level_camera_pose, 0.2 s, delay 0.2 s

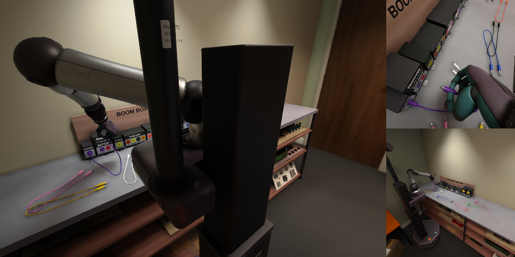R -454 373 802, -52 85 10, 74 39 54, 0, tips 18 36 105, 19 56 107, 7 46 62, -10 44 56, -23 43 51. Base. Camera 515, -1 38 92, 100 3 0
R387593451448585510574539554000t500500500i500500500m500500500r500500500l500500500 B500500500

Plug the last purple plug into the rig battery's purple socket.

R378617456444583502572547552000t504526481i506476481m500500499l501500499
